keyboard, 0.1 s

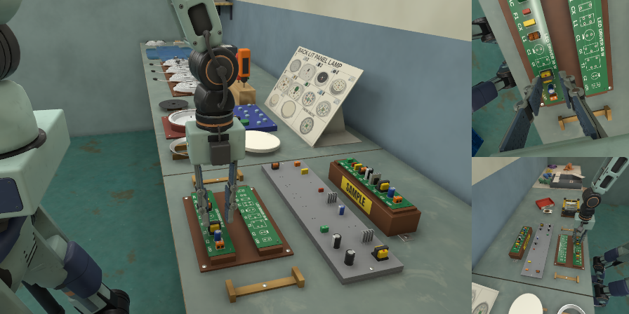R -35 399 562, 0 100 0, 97 0 25, 33. Base. Camera 467, 0 45 90, 100 0 0

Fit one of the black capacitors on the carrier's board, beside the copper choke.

> d20 r3 s3
